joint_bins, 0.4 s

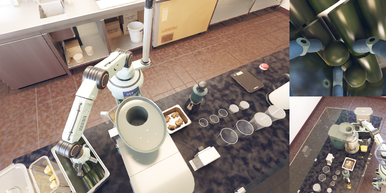R joints 42 53 58 7 65 88, 478 -432 48, 0 3 -100, -68 -74 -3, 54, tips 0 -36 137, 29 17 136, -30 18 136. Torso joints 290. Camera 790 -197 967, -52 23 -83, 42 91 -1

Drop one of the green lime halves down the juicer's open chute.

128 129 129 128 126 128 56 128 128 128 122 125 128 131 127 127 128
